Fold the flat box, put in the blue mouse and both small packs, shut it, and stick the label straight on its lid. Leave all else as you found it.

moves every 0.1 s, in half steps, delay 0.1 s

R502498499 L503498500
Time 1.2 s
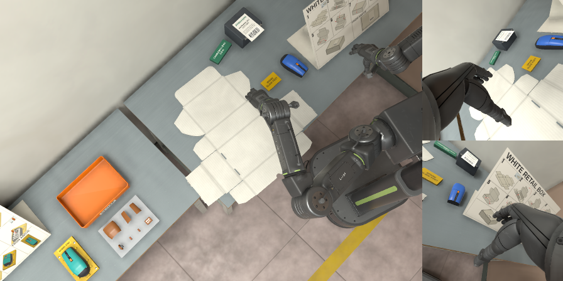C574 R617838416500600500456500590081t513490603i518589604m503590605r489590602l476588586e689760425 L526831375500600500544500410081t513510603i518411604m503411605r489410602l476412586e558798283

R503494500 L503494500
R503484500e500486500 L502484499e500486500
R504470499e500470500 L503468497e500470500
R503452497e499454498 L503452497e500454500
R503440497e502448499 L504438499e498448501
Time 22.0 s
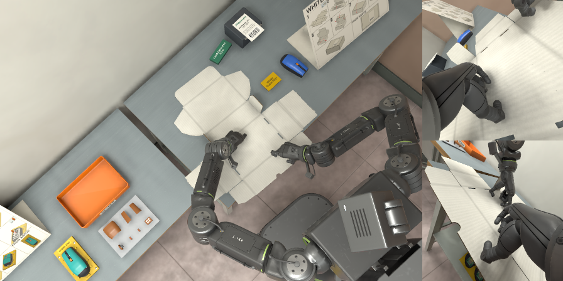C574 R549879332479598498411482543025t513513591i513565591m505537563r492534555l482533550e643835362 L503883351500600500434500425025t513487590i514435591m505463563r492466556l482467550e477811267

hold
L500516500i500499501
hold
Lt501500501
L500516497i499499502
hold
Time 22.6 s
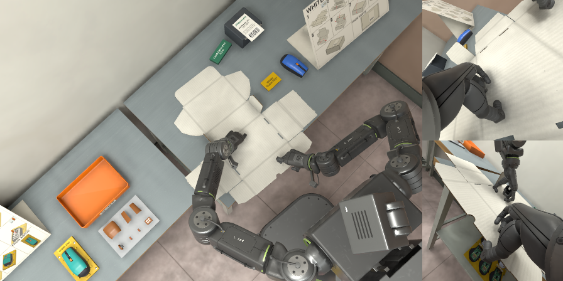C574 R551881329479598498412482545025t513513591i513565591m505537563r492534555l482533550e644836361 L503883351499600500434499425025t514487590i514435590m505463563r492466556l482467550e477812268

R500500500 Lt500500501
R500502500 Li499498503
R498504501
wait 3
R501504502
R501510502
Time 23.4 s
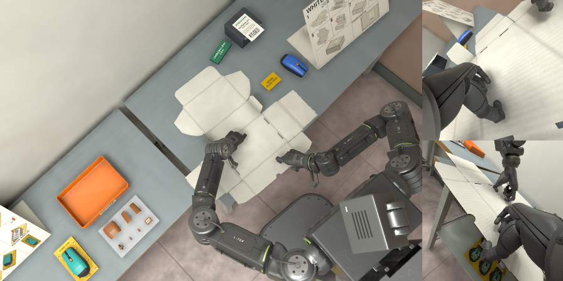C574 R550881329479598498412482544025t513513591i513565591m505537563r492534555l482533550e644836361 L503883351500600500434500425025t513487590i513435591m505463563r492466556l482467550e477812268

R500514503 Lt500500501i499497503
R498514501
R495510507
R492504509
R488500514
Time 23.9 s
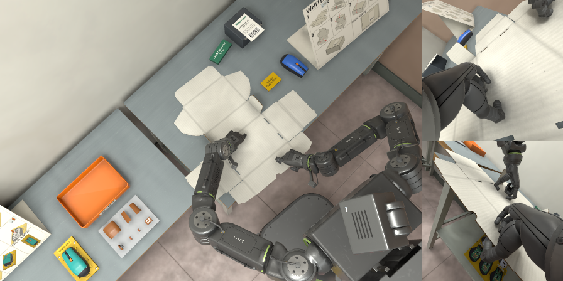C574 R550884330480598498412482544025t513513591i513565591m505537563r492534555l482533550e644837361 L503883351500600500434500425025t513487590i513435591m505463563r492466556l482467550e477812267

R488498514 Li499496504
R492494512
R495490509
R495488507
R497488505t497503498
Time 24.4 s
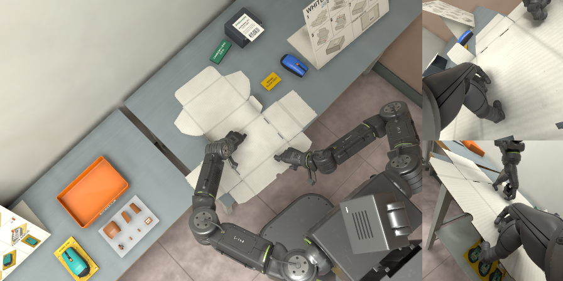C574 R549882332479598498412482545028t515510592i513565591m505537563r492534555l482533550e643836361 L503883351500600501434501425025t513487590i513435591m505463563r492466556l482467550e477812267

R497488505t497504498
R497484505 Li498495503
R493474508t497505498 Lt499500501
R492464512
R483448521t497505497 Li499494503
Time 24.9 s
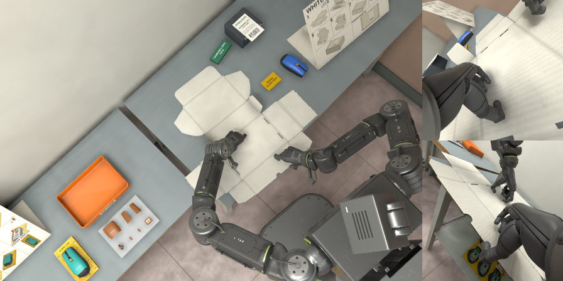C574 R548878332480598498412482545027t514511592i513565591m505537563r492534555l482533550e642835362 L503883351500600501434501424025t513487590i513435591m505463563r492466556l482467550e477812267

R475438530t497505497e477468529 Lt500501501
R462434546t497506496
R452440559
R442456572
R436478580 L502518499
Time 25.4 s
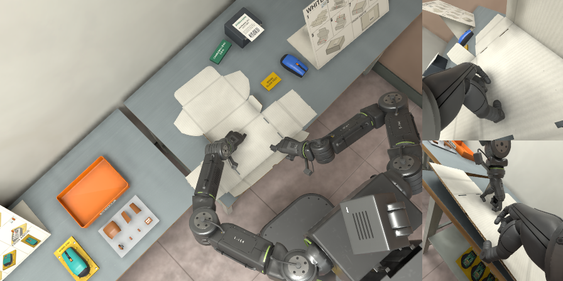C574 R543866339480598498412483544025t514514590i513565591m505537563r492534555l482533550e639829367 L503883351500600501435501424025t513487590i513434591m505463563r492466556l482467550e477812267

R436510577
R444530571
R457542555t499499500e476502502
R467544545
R477540532t500497500 Li499494504
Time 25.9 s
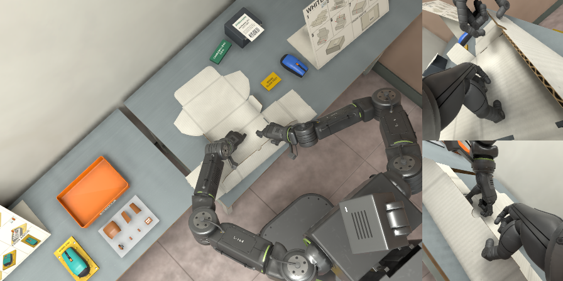C574 R531870353480598498412483544022t513517588i513565591m505537563r492534555l482533550e632827370 L503883351500600501434501424025t513487590i513435591m505463563r492466556l482467550e477812267

R485534523t501497500 Li498493504
R492512512t502497501
R500492503500500500500t502497501
R511470481500492500500t501497501
R526452459500482500500t501497500
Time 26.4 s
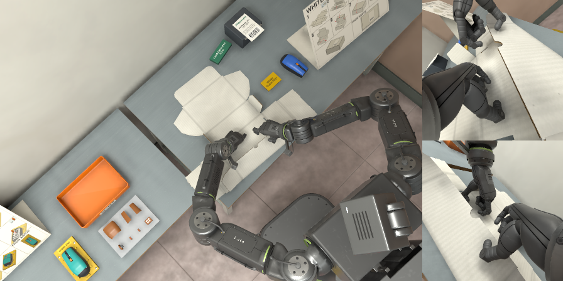C574 R529871356480598498412483544025t515513590i513565591m505537563r492534555l482533550e630826370 L503883351500600501434501424025t513487590i513435591m505463563r492466556l482467550e477812267

R541438442501474502500t501498500
R544436439500472500500t501499500
R533454455500478500500 Li498492504
Lt500501501
R505492491t498501500
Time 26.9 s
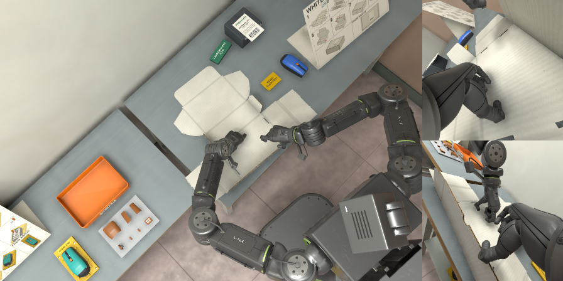C574 R536860346480598496406482529027t517511590i513565591m505537563r492534555l482533550e635821372 L503883351500600501434501425025t513487590i513435591m505463563r492466556l482467550e477812267

Rt497501500
hold
Rt498501500 Li498491503
hold
R521498504500496500500t499495502i499506503
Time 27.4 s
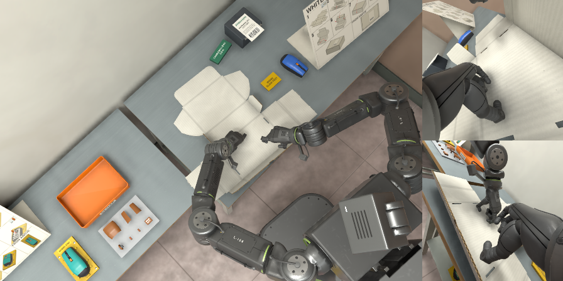C574 R536860345481598495406483528026t513513590i513565591m505537563r492534555l482533550e636821372 L503883351500600501434501425025t513487590i513435591m505463563r492466556l482467550e477812267

R560496511503486497500t499490508i499512509e562462501
R596496518505478493500t500488510i500511510
R616496523507474492500
R621496523507472492500i500502502 Lt501502502i498491504
R621496523507472492500t500499501 Lt501502501
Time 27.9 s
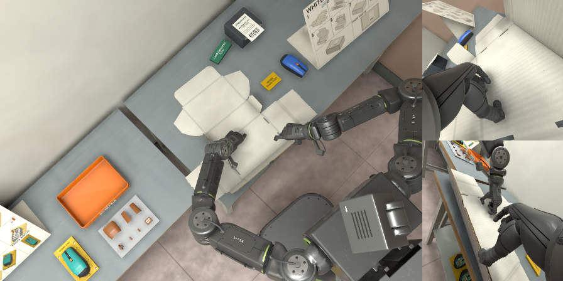C574 R552859348484599497403485516044t513500600i513578602m505537563r492534555l482533550e649813372 L503883351500600501434501425025t513487590i513435591m505463563r492466556l482467550e477812267

R620494522507470492500i500501500
R620494522507472492500
R610510519506478498500 Li498490504
R594538512503492510500
R564570513501502517500
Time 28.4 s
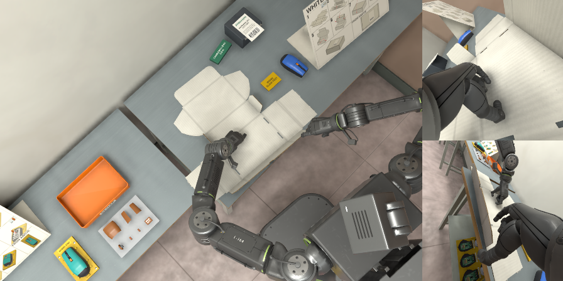C574 R577859353488599499401488497045t513500601i513579602m505537563r492534555l482533550e674798362 L503883351500600501434501425025t513487590i513435591m505463563r492466556l482467550e477812267

R528594522499508518500
R489588540500512513500
R456558566501518507500
R436526574500526503500 Lt502502501i498489503
R428506563500532500500
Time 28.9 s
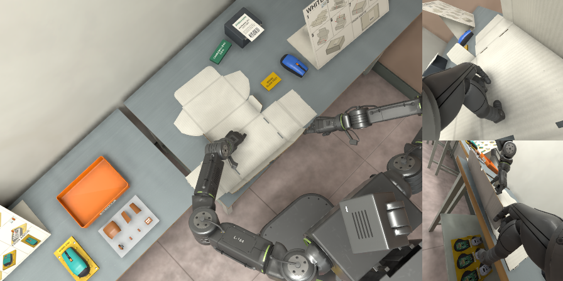C574 R578875361477597501403477504045t513500601i513579602m505537563r492534555l482533550e676801359 L503883351500600501434501425025t513487590i513435591m505463563r492466556l482467550e477812267

R423498539500536497500e446550528
R417490515501540492500 Li498489504
R415484494499544486500i499501500
R417478470495546481500
R428474452492544481500 Li498488504
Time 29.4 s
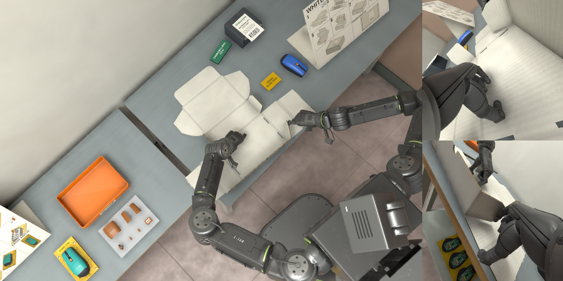C574 R562874366484599505406483531045t513500601i512578602m505537563r492534555l482533550e663811366 L503883351500600501434501425025t513487590i513435591m505463563r492466556l482467550e477812267

R445470444491538479500
R461470444491530479500t500503497i500497497 Lt502502501
R471474449492518481500t500505500i501495500m500500499
R472484456492500483500t500509500i501491500m500500497r500500498l500500498
R473496463493474485500t500510500i501491500
